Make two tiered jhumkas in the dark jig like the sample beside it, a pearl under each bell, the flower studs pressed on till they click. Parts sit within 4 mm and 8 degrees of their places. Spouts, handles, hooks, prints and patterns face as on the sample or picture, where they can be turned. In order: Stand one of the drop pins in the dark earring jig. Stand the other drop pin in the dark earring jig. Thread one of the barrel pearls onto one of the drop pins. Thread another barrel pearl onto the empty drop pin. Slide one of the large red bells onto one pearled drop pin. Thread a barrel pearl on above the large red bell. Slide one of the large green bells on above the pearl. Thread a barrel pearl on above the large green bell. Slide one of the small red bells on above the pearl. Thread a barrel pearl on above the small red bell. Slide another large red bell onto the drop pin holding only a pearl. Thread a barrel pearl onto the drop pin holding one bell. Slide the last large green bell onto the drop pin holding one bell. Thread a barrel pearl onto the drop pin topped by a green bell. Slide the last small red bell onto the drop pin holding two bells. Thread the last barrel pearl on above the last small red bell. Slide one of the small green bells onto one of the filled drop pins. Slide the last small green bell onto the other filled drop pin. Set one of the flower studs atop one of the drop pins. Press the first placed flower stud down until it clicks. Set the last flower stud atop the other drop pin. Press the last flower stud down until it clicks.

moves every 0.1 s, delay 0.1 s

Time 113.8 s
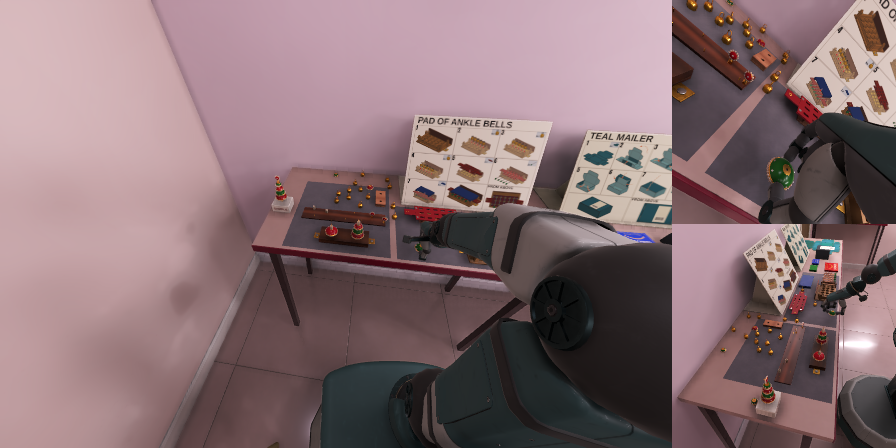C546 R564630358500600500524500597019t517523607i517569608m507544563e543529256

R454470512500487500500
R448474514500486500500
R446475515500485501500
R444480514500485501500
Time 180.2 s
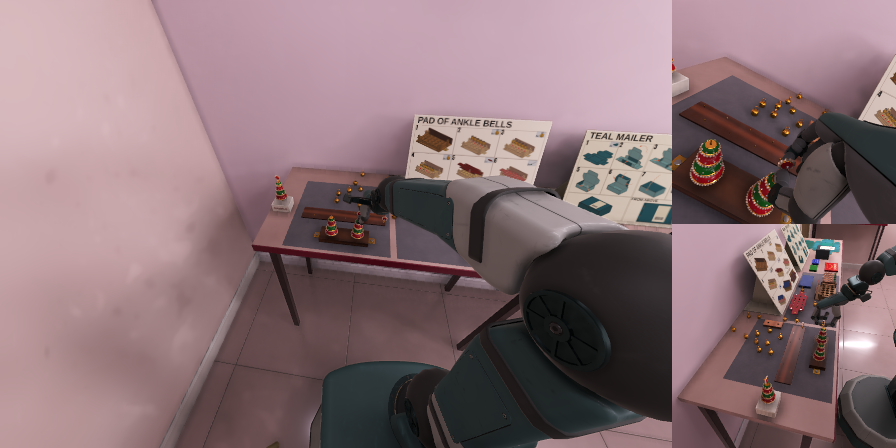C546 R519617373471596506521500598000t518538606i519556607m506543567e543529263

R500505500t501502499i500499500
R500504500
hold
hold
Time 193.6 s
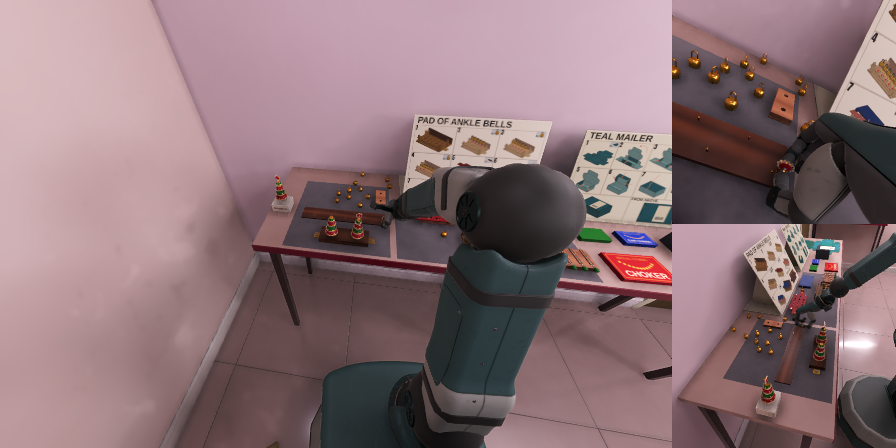C546 R544640393476597510538500593000t517535606i519555607m506544572e546535291

Rm500500497
hold
Rm500500498
hold
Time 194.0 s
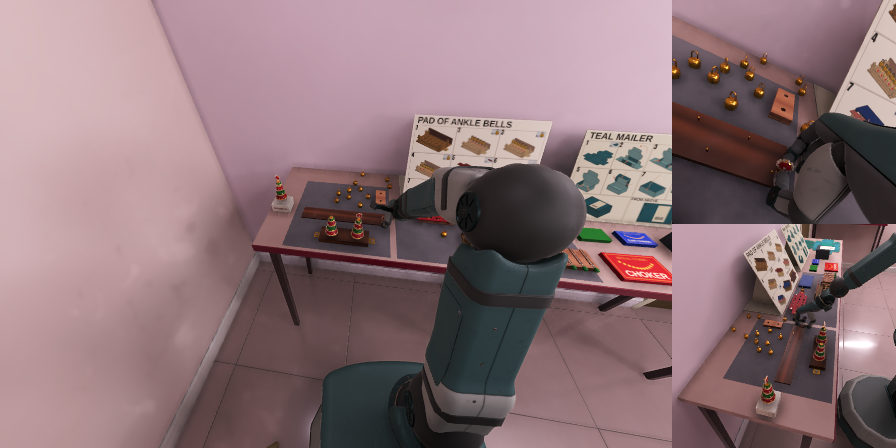C546 R544640393476597510538500593000t517535606i519554607m506544569e546535291

R500498500
R500487500
R499473500
R492460497500498500500
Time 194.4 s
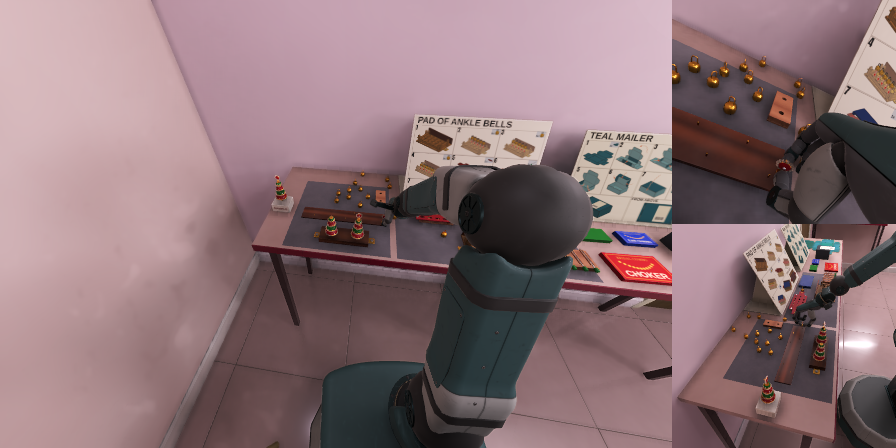C546 R544637393476597510538500593000t517535606i519554607m506544568e546534290

R484452495500497500500
R476450492500495500500
R470453490500493500500t500502500i500498500
R463460488500492500500
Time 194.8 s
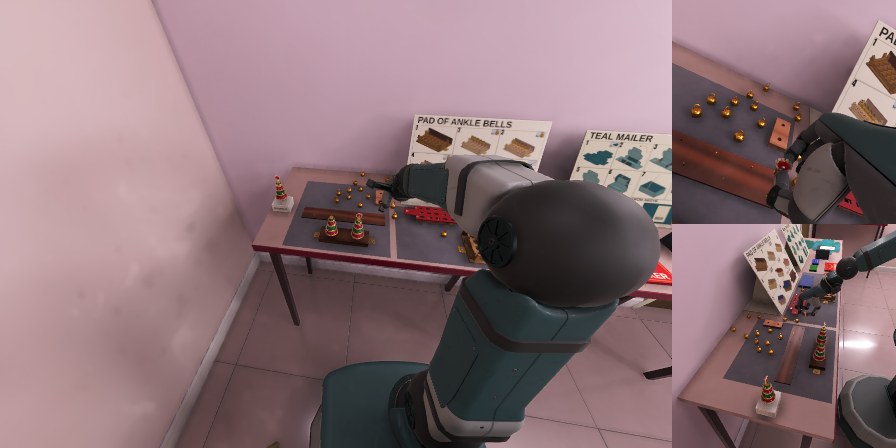C546 R537617390476597509532500595000t518536605i519554607m506544568e544531279

R457468487499491500500
R451481485499489500500
R446493483500488500500t500502499
R444499482500487501500t501503499i501497499
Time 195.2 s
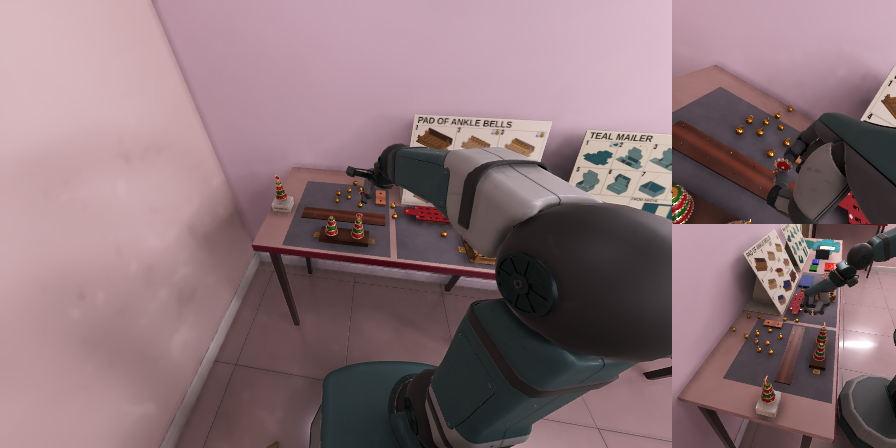C546 R516606383475597504516500599000t517536606i519554608m506544568e542529269

R446503482500488501500m500500499
R457512486500490501500
R469521490500493500500i500497498
R483519495m500500499
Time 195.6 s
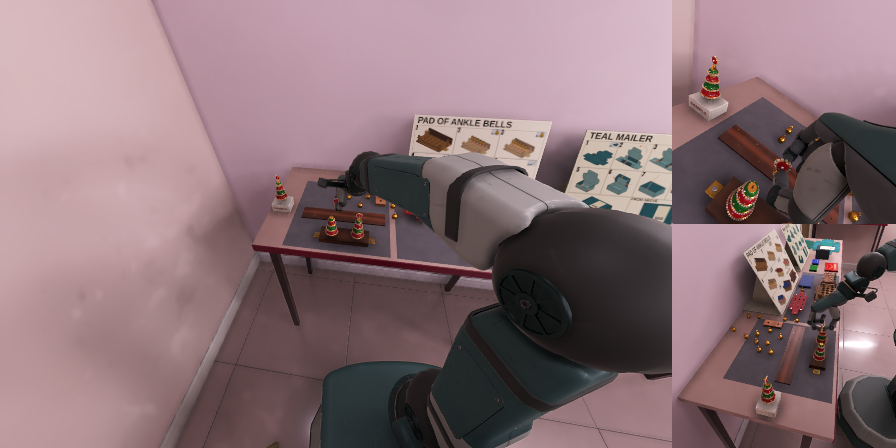C546 R500609378475597501503500600000t518536606i519553608m506544568e541529268

R492512498t500503499
R498505499i500498499
R499502499500500500500m500500501
hold
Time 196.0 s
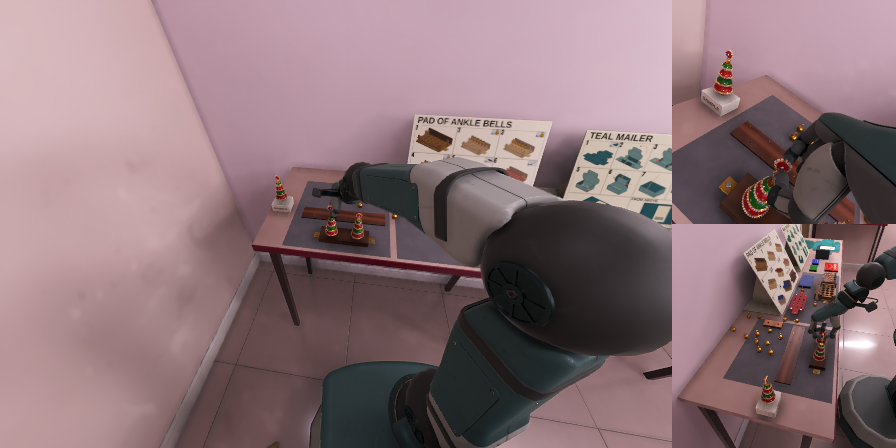C546 R497613377474597500500500600000t517536607i519553608m506544567e540529270

R500500500
R501501500
R502505500
R503509500500501500500
R502509501
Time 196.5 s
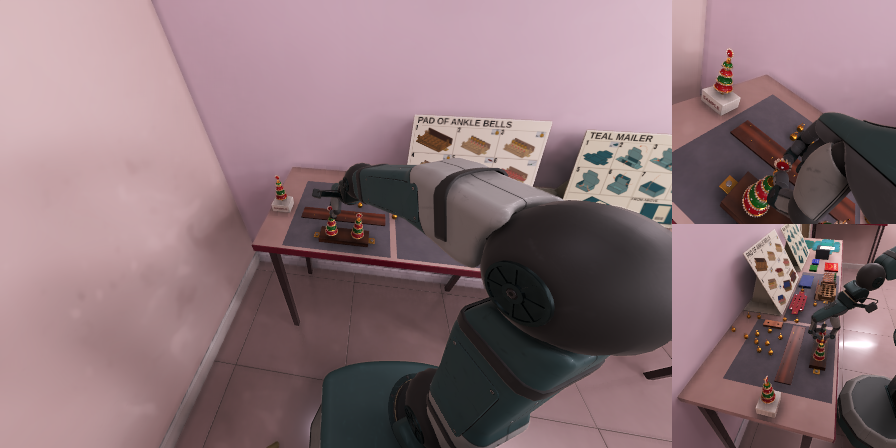C546 R498615377474597500501500600000t517536607i519554608m506544568e540529271

R501506501
R500505500
R500504500
R500503500
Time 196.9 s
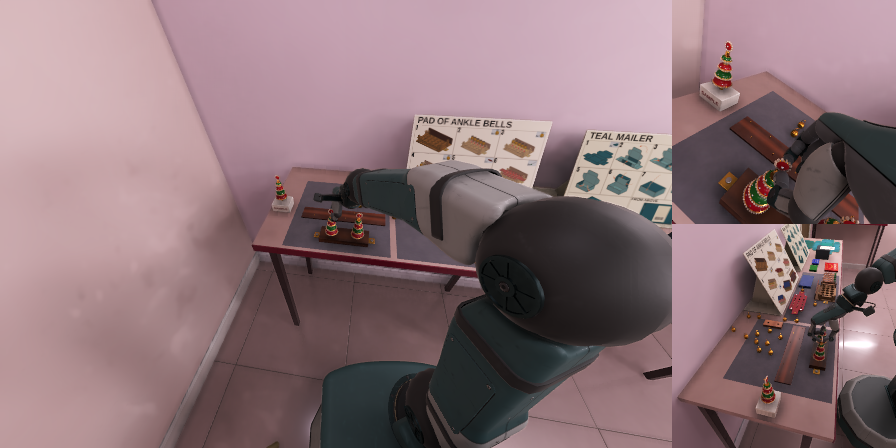C546 R498617377474597500501500600000t517536607i519554608m506544568e540530272

hold
hold
hold
R500502500t500502499
Rt500501500i500499500
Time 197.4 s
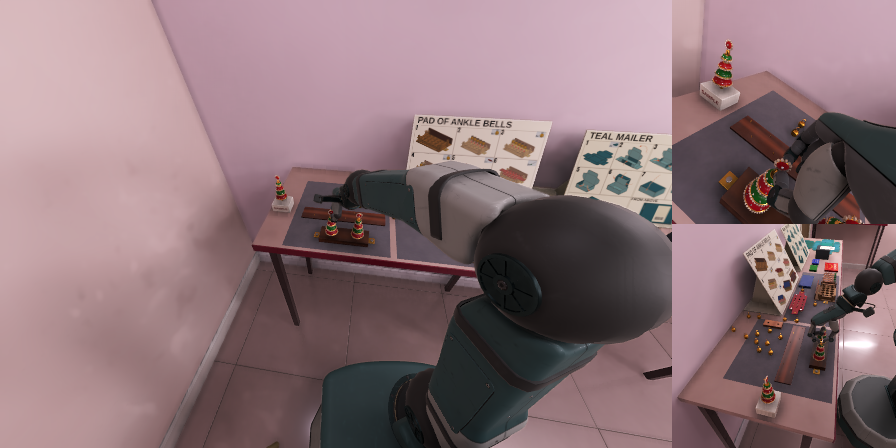C546 R498618377474597500501500600000t517536606i519553608m506544568e540530272

Rt500499500i500501500
Rt500496500i500504500
Rt500494500i499506500
Rt500496500i499508500m500500502
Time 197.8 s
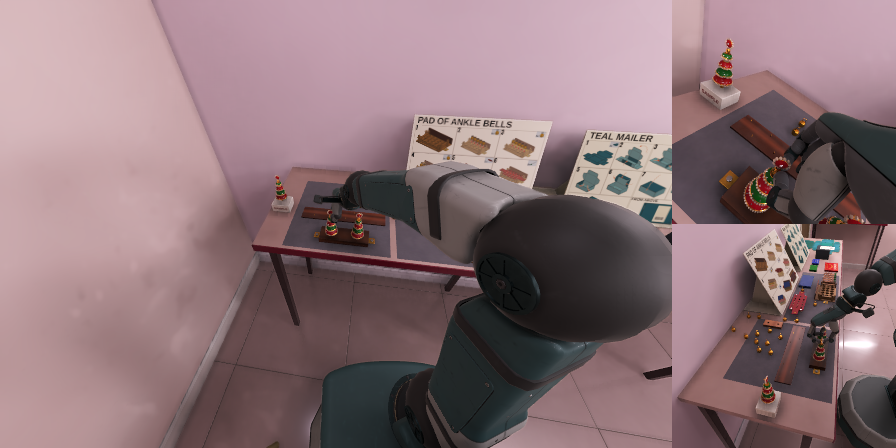C546 R498618377474597500501500600002t517533606i519557608m506544568e540530272

hold
Rm500500502
Rm500500502
R500500500500501501500m500500502
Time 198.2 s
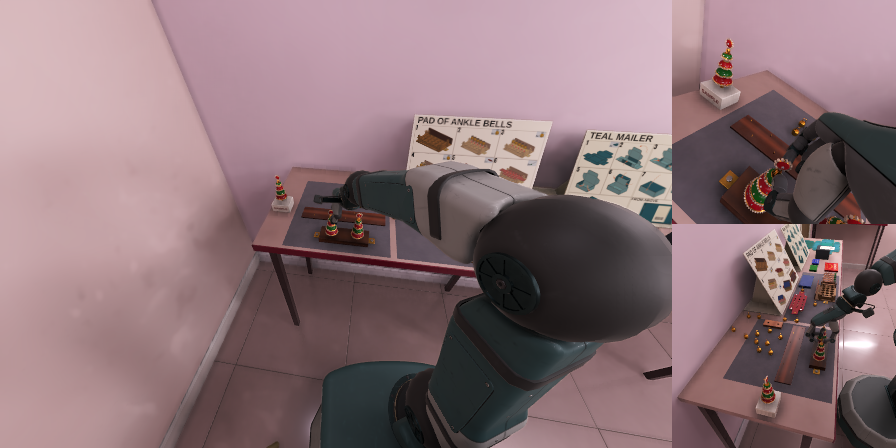C546 R498618377474597500501500600007t517531606i518562608m506544570e540530272

R499500500m500500502
R498500500500502502500m500500502
R498500500500502502500m500500502
Rm500500502
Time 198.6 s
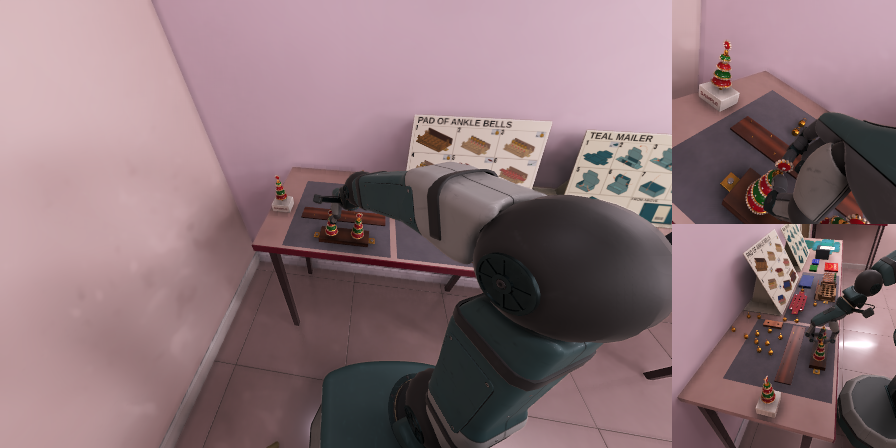C546 R497618377472596501504500600007t517531606i518563608m506544573e540530272

R499500500500501501500
hold
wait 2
Rt500505500i500495500
hold
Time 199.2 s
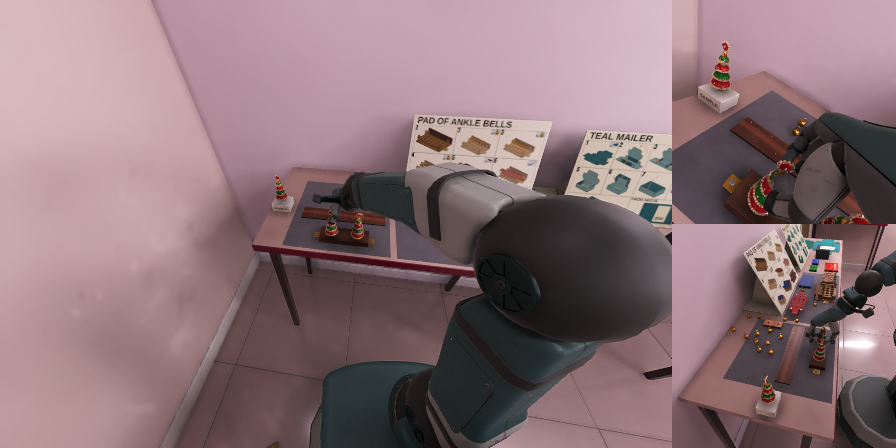C546 R497618377471596501505500600007t517532606i518562608m506544574e539530272

Ri500495500
Ri501494500
Ri501494500
Rt500497500i500499499
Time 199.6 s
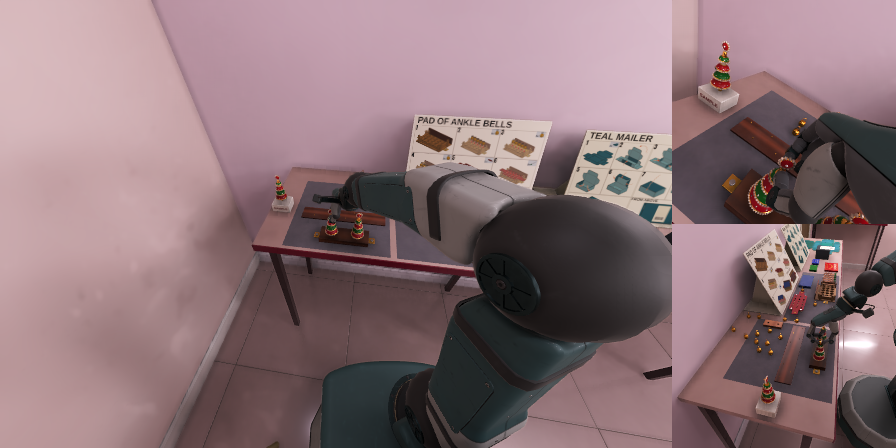C546 R497618377471596501504500600000t517536607i518557608m507544574e539530272

Rt500499499i500499498
Rt501502498i500498498m500500497
Rt501502498
Rt501503499i501497499m500500497
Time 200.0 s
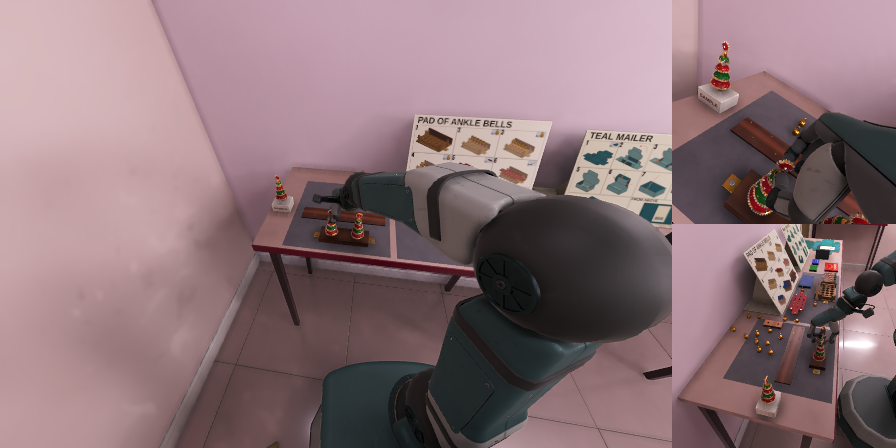C546 R497618377471596501504500600000t518535606i519555607m507544572e539530272

Rt500503499i501496498m500500497
Ri501497499m500500497
Ri500497499m500500497
Rm500500497
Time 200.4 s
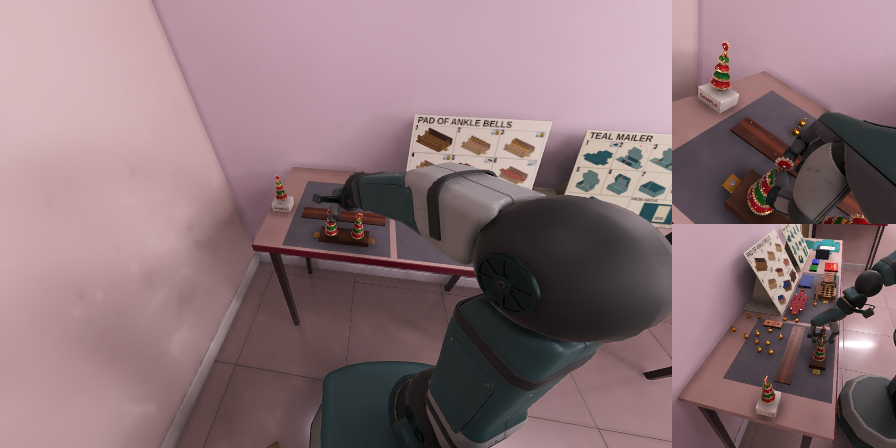C546 R497618377471596501504500600000t518535606i519554608m507544569e539530272

Rt500502500m500500497
Rt500501500i500499500m500500499
Rt500500499i501500500m500500502
Rt500498500i500502500m500500502
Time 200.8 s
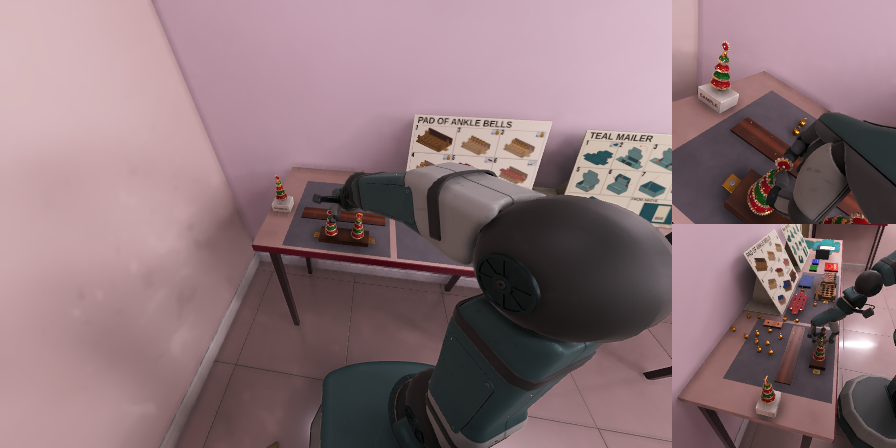C546 R497618377471596501504500600000t517535606i519554608m507544566e539530272

Rt500496500i500505499
Rt500495501
Rt500497500i499506500m500500502
Rt501500500m500500504
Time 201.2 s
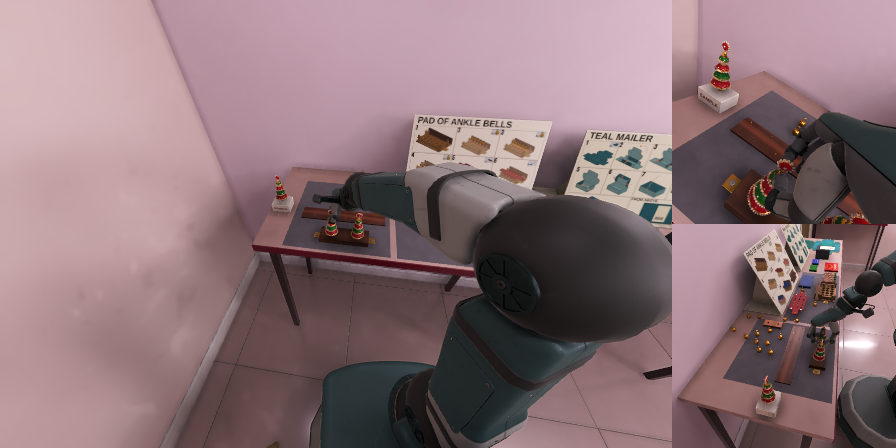C546 R497618377471596501504500600004t517532606i519558607m507544568e539530272

Rt500501500m500500505
R500499499500501501500
R500499499500503503500i500501500m500500503
R499500500501505504500
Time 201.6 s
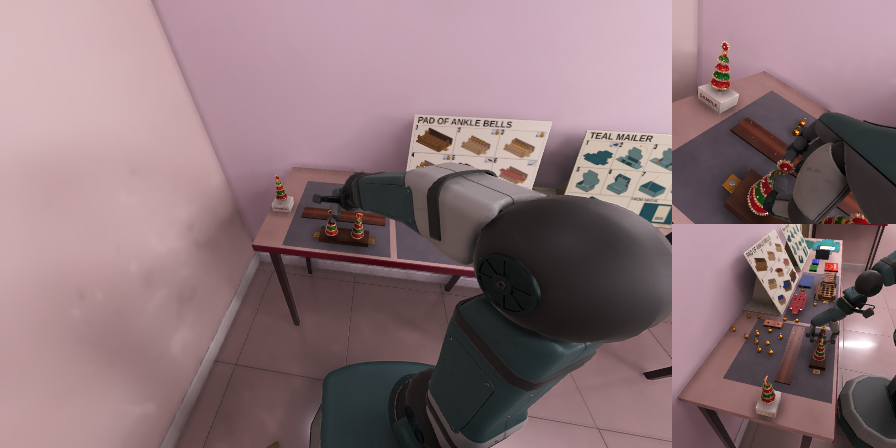C546 R497618377470596501505500600006t518531606i518562608m507544572e540530272

R499500500501505505500
R500500500500504504500
R500500500500504503500
hold
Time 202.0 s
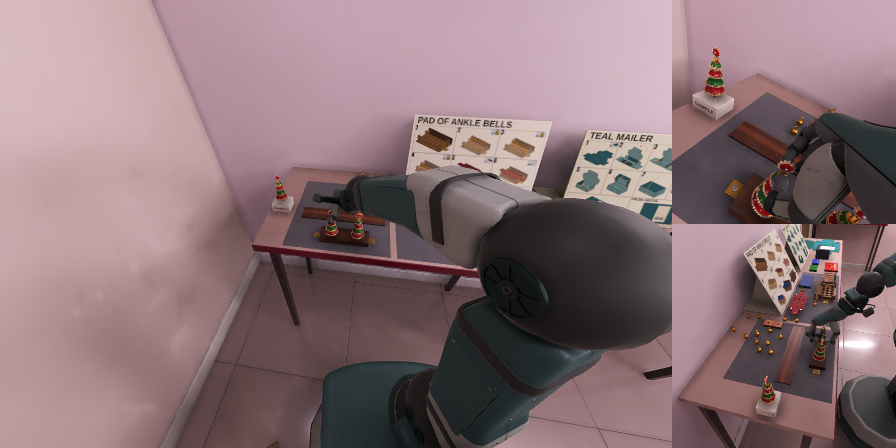C546 R496618377465594504512500599007t517531606i518562608m507544574e540530271

R500500500500501501500
hold
hold
Rt500505500i500495500
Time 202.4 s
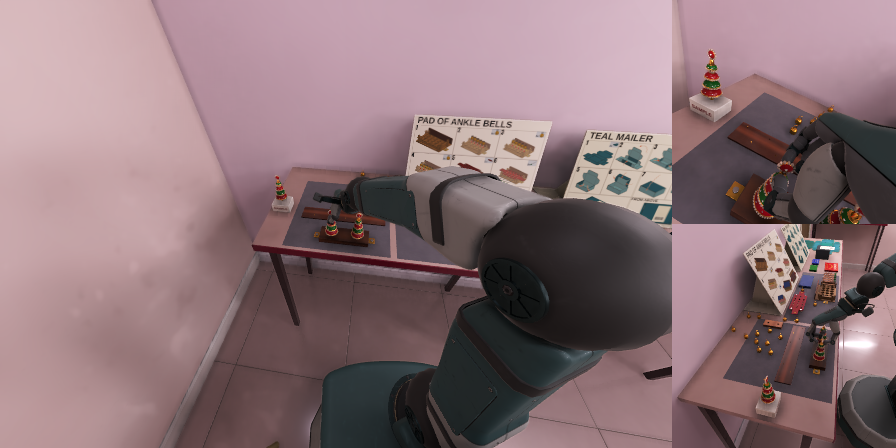C546 R496618377463593505514500599007t517531606i518562608m507544574e540529271

hold
Ri500495500
Ri500495500
Rt500501500i501495500
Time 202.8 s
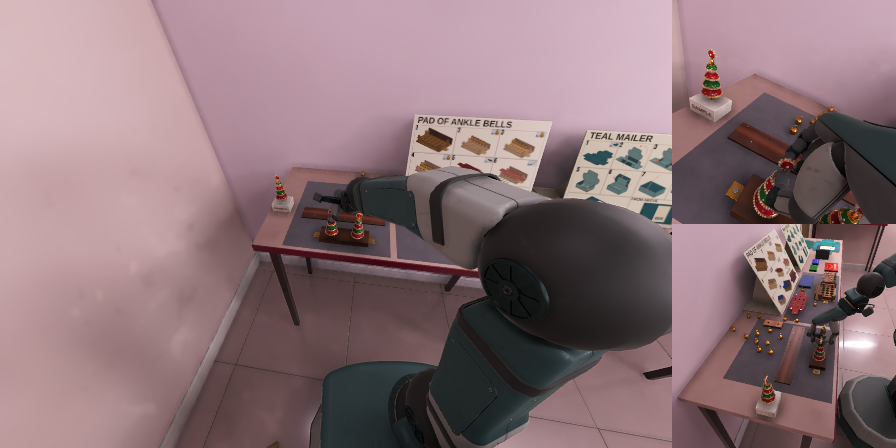C546 R496618377463593505514500599000t517536606i518557608m507544574e540529271

Rt500497500i500499500
Rt500499499i500499499m499500499
Rt501502498i501498498m500500497
Rt501506497i501494497
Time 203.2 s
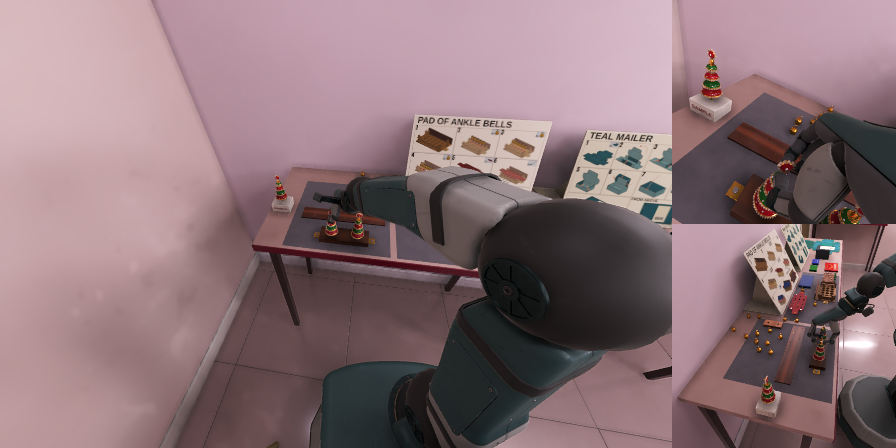C546 R496618377463593505514500599000t517535606i519555608m506544573e540529271

R501503500t501512494i502489493m500500497
R501506499t502518490i503484489m500500497
R501507499t503520488i504482487m500500497
R500508500i503481487m500500497
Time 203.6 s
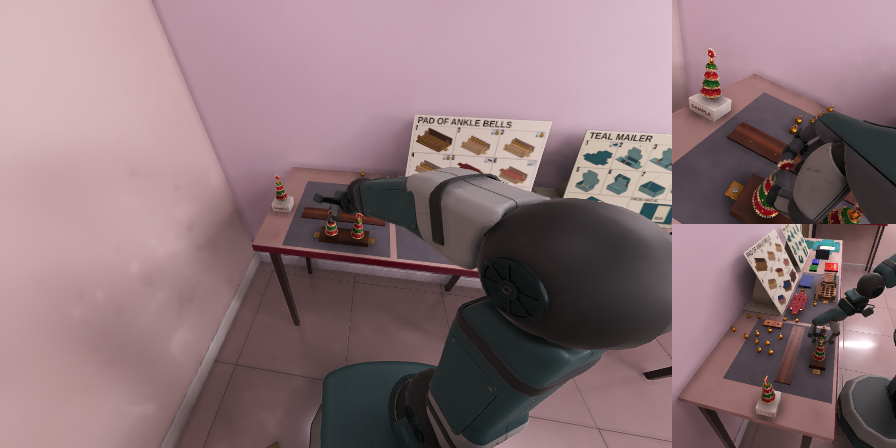C546 R496618377463593505514500599000t518536605i520554607m506544570e540530271

R500508500t503520488m500500497
Rm500500497
Rm500500497
hold
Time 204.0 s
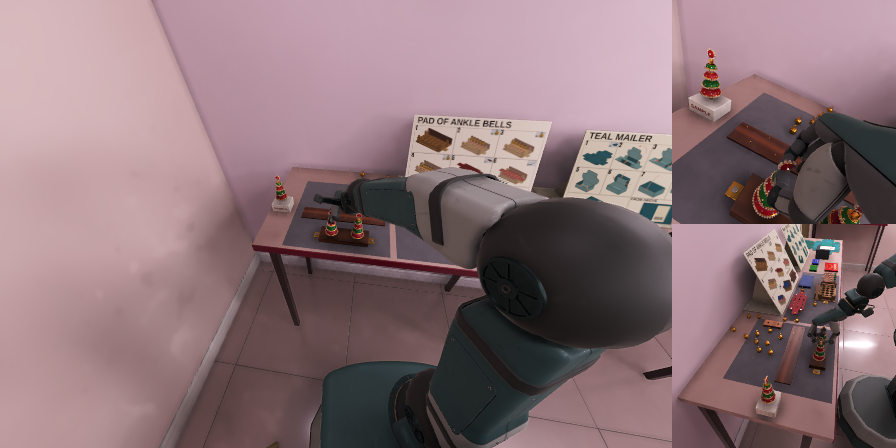C546 R496618377463593506514500599000t517536605i519554607m507544565e540530272

Rt503519489i504482488m500500497
R500504499t502515492i503486491m500501498
R500500499t502511495i502489494m500501498
R500498500t502509496i502491495
R500497500t501507497i501493496
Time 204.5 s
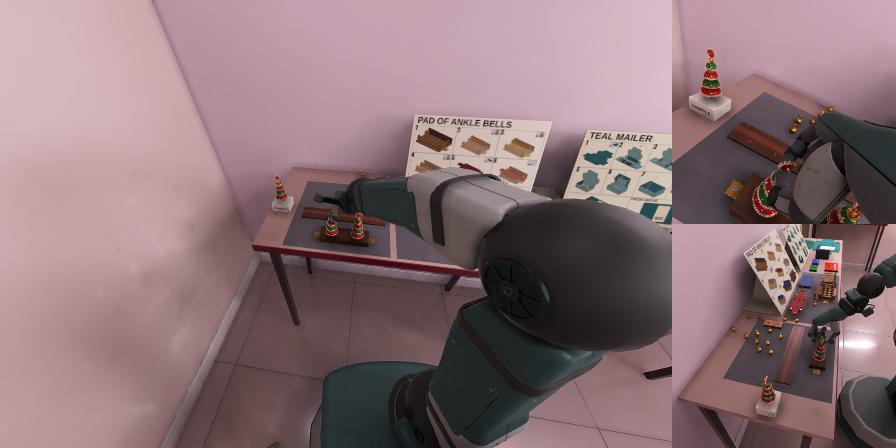C546 R497618377463593505514500599000t517536606i519554608m507545563e540529271

R500497500t501506497i500494496
Rt500505498i499495497
Rt501504498i501495497
Ri501496498
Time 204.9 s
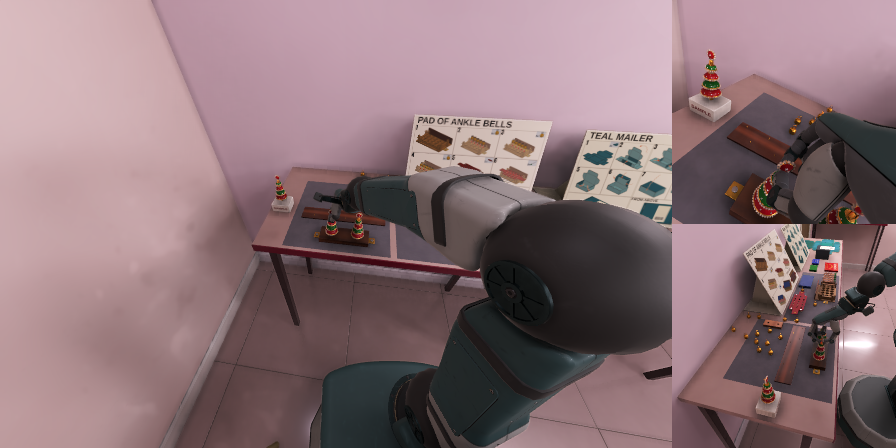C546 R497617377463593505514500599000t518536606i519554608m507545562e540529271

R500500500501500500500t501503498
R500501500504499501500
R501501499508499501500
R501501499509498501500m500500501
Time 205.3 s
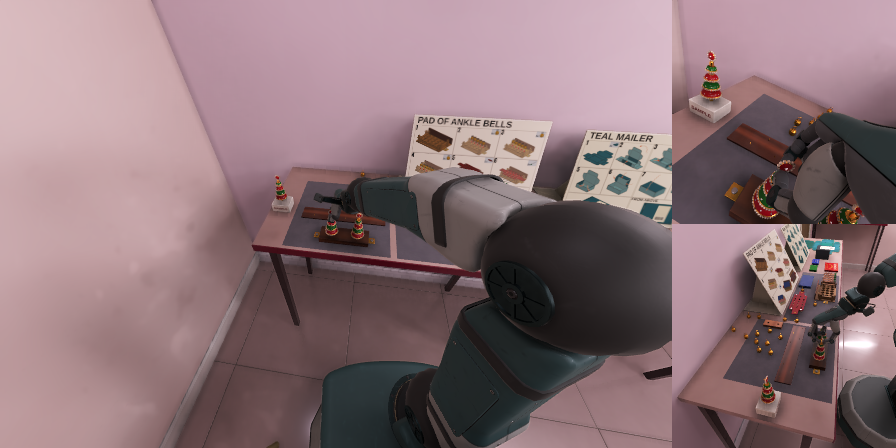C546 R497618377462592508513496599000t518536606i519554608m507545562e540529269

R501500499509499502500i500497498
R501500499507503506500
R501500499504507510500t500503499
R501501500502508512500m500500501
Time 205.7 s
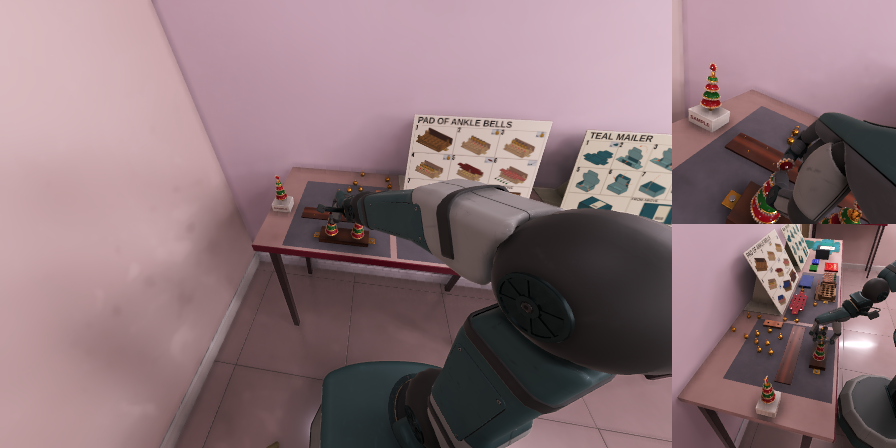C546 R497618377459589518514486598000t518536606i519554608m507545563e541529268

R501501500502508512500
R501501499503508512500
R501501499504507511500
R501500500503504507500
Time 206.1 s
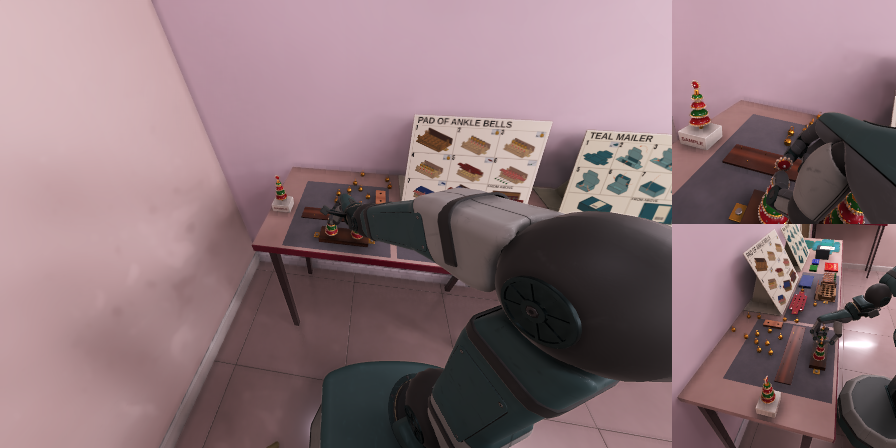C546 R497618377447580527528487595000t518536606i519554608m507545564e541529267

hold
hold
R500501501496502502500t500501500i500498499m500499501
R499501502492504503500m500499502
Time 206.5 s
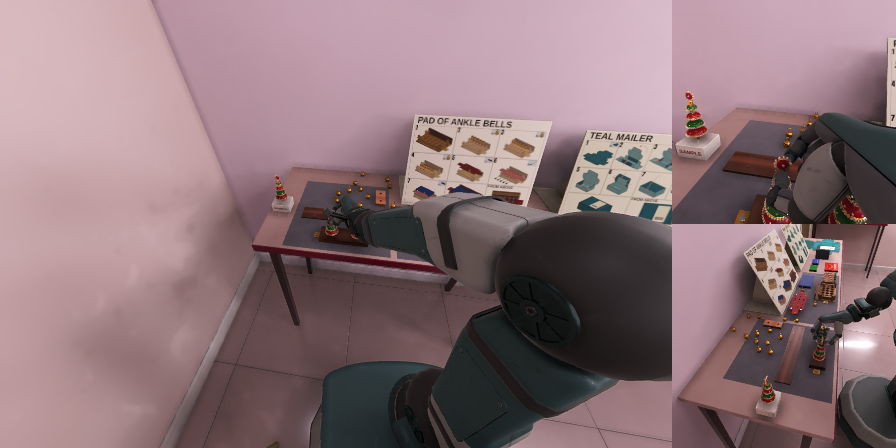C546 R497617377443576531532486594000t518536606i519554608m507545564e541529267

R500500502490504503500m500499503
R500500500490505504500t500502499
R501500500490506504500
R500500500491505504500
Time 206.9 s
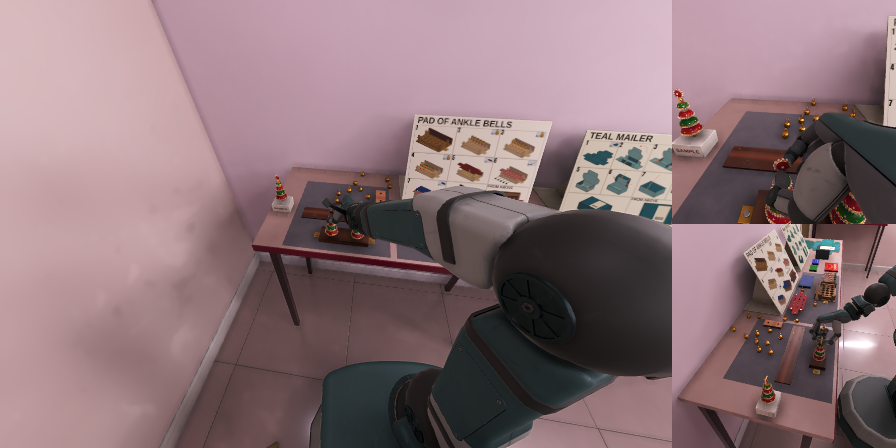C546 R496618377440576524540502592000t518535606i519554608m507544567e541529268

R500500500494503502500
hold
hold
hold
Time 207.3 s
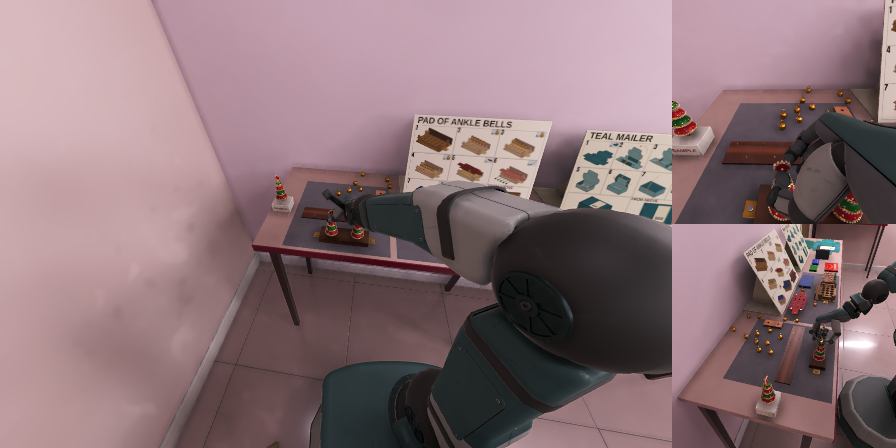C546 R496618377439576521543510590000t517535606i519554608m507544567e541529268

R499500500
hold
hold
Rm500500501
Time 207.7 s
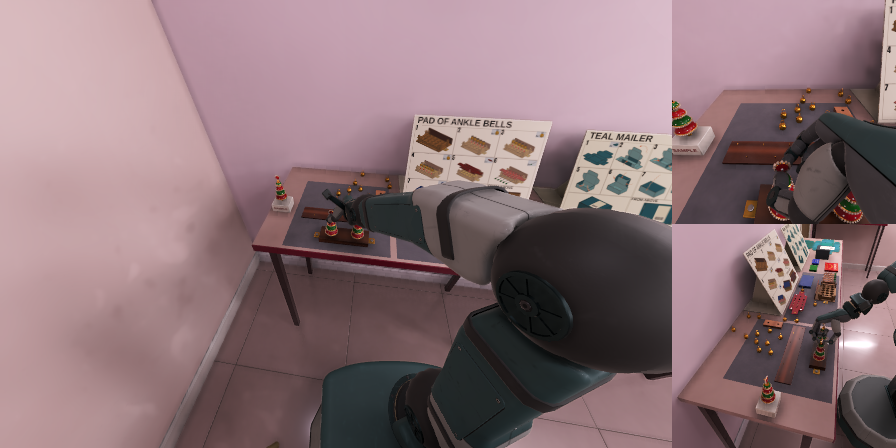C546 R496618377439576521543510590000t517535606i519554608m507544568e541529268

Rt500501500i500499500
Rt500499500i500501500m500500499
Rt500496500i500503500m500500499
Rt500494500i499506500
Rt500491500i499511499m500500502
Rt500496500i499509500m500500506
hold
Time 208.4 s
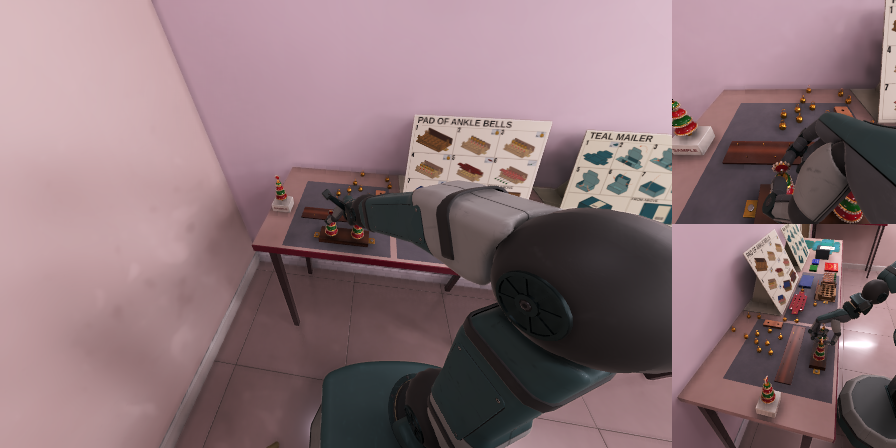C546 R496618377439576521543510590011t517527606i518564607m507543569e541529268

R500498500m500500505
R501490499
R503480498t499494500i499506500
R510477496500498496500t498489502i498511500
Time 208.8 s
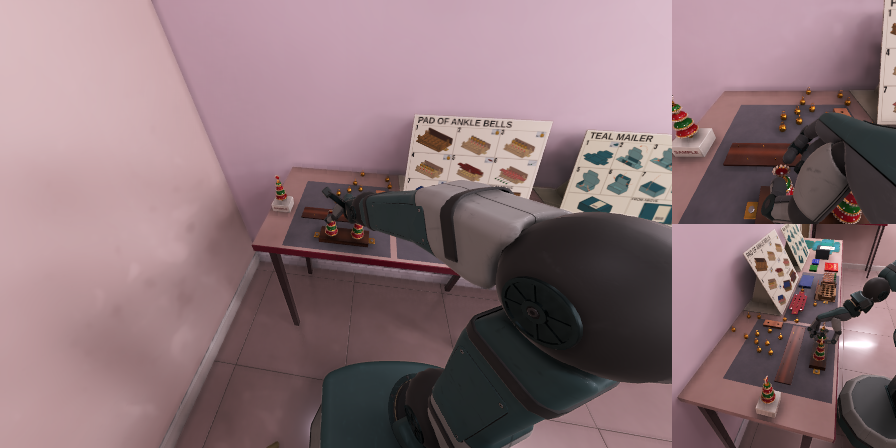C546 R497613377439576521543509590013t517527606i517567608m507543574e542529265

R517479495500496492500t499489502
R523481494499494488500t499494500
R527482493499493486500
R528484493499492485500
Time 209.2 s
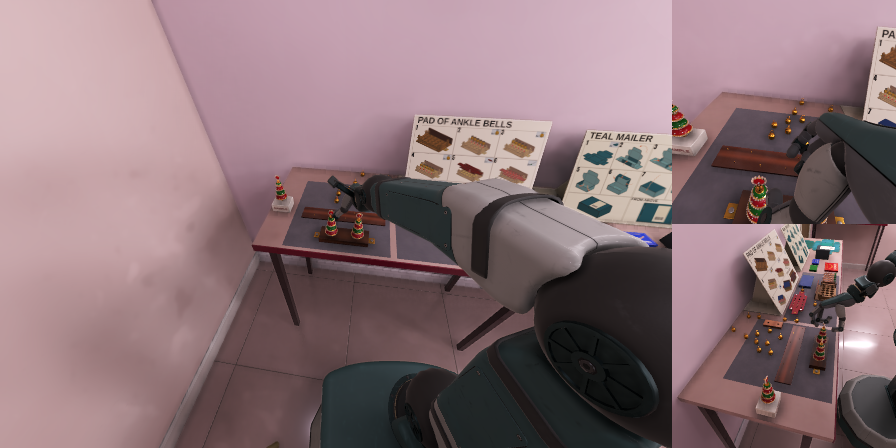C546 R506605374450585516537504593028t516517607i516577608m507543574e544529258

R528484493498492485500
R528485493497492486500
R528485493497492486500
R524487494498493488500
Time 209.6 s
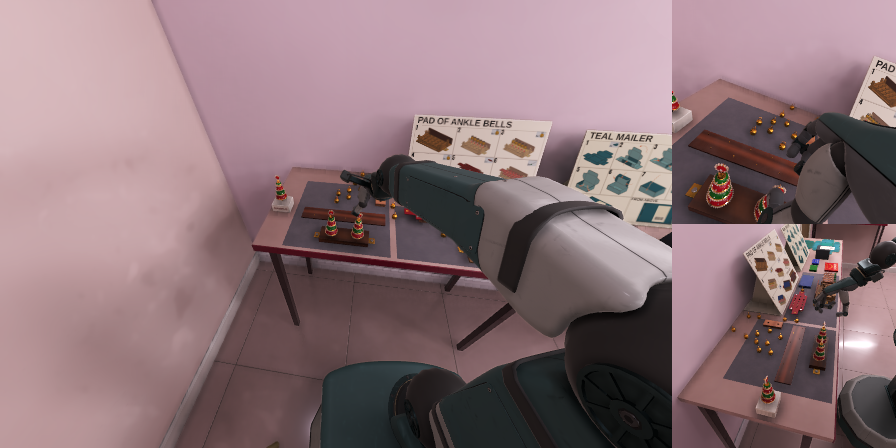C546 R518599370467594508526500597028t516517607i516577608m507543574e545529253

R519490496498494491500
R512494497499496494500
R507497499499498497500
hold
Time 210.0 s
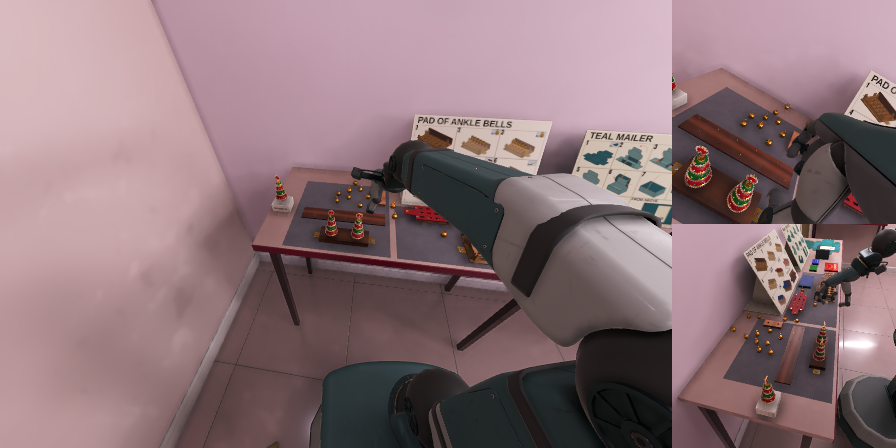C546 R524596369476597505519500598028t516517607i516577608m507543574e545529251

R502500500
R501500500
hold
R498501501t501505500i501494500
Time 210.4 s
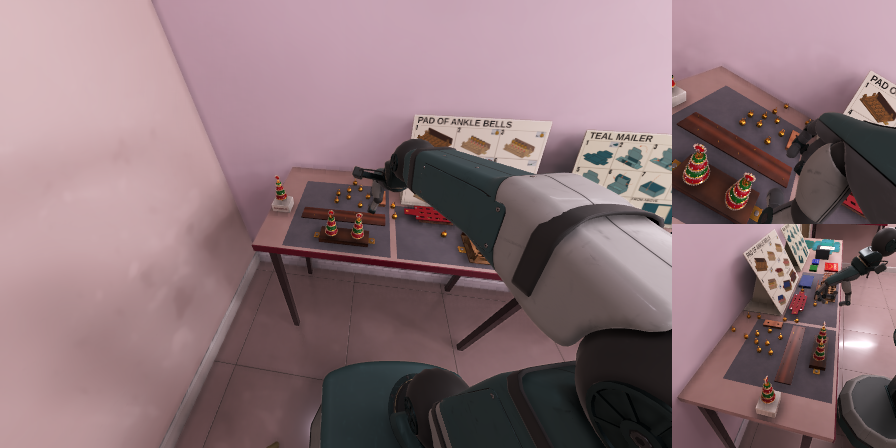C546 R524596369476597505519500598028t516517607i516577608m507543574e545529251

R488506504500498501500t501507500i500497499
R476512507500496501500t501504499i501497499m500500499
R466518510501494502500t501508500i500495500m500500501
R460520511501493502500
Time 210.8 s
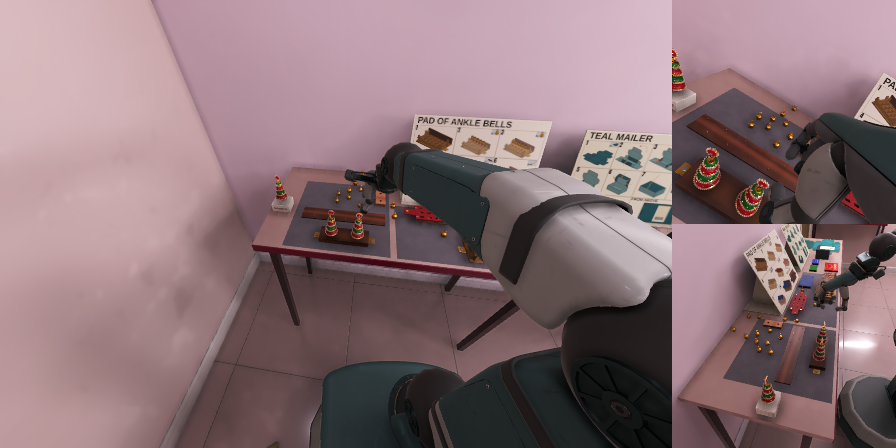C546 R516601371475597504514500599019t517524606i517572607m507543573e544529256

R458521512500494502500t501506500i501495500
R458521512500494503500t501500500i500495500
R467520509t500499500i500496500
R478518505501497502500t500499500i500497500
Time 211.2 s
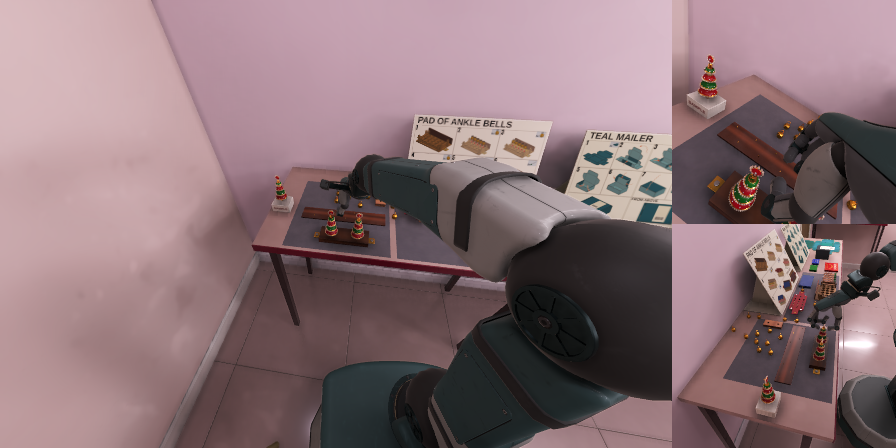C546 R500610376472596501506501600012t518528607i517566608m507543574e541529267

R489518501t499498500
R495518500t500502499i501497499m500500498
R499514500t500501499i500499499m499500500
R500510500t500503499i500497499m500500498
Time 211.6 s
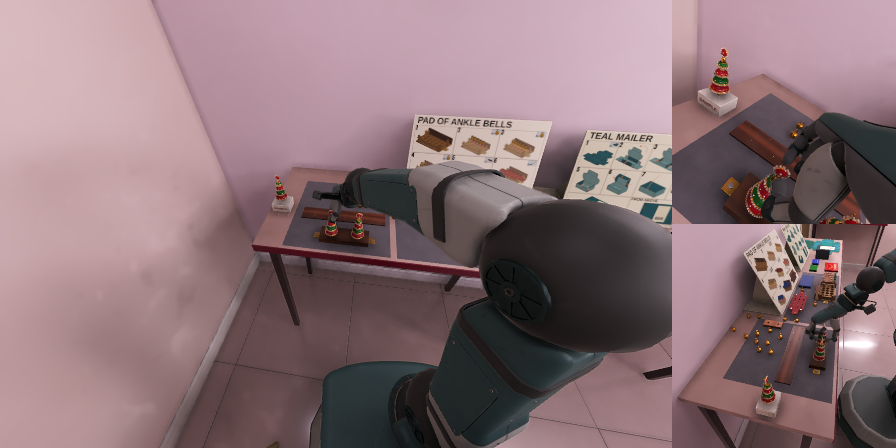C546 R497617377471596502505500600010t517528606i518563607m506543573e540530271

R500505500t500501500i499501500m500500501
R500502500i500501501
hold
Rt500504501i500496501
hold
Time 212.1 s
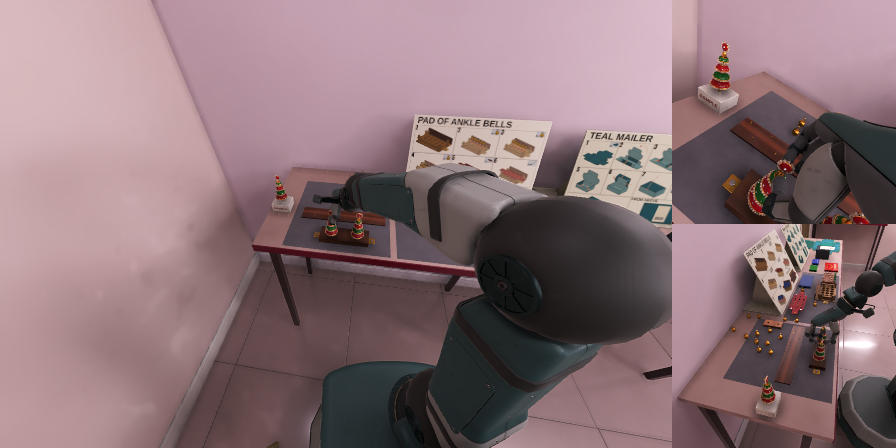C546 R497618377471596502505500600009t517529606i518564608m507543574e540530272

Rt500504500i500495500
Rt501503500i501494500
Ri501494500
Rt500502500i501494500
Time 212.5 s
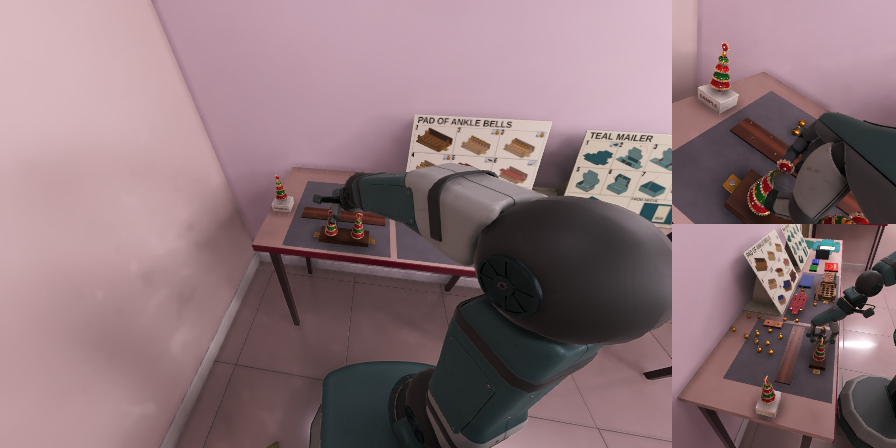C546 R497618377471596502505500600001t518534607i518558608m507543574e540530272

Rt500502499i501494499
Rt500499499i500499499
Rt500501498i500498498m500500498
Rt500502498i500498498m500500497
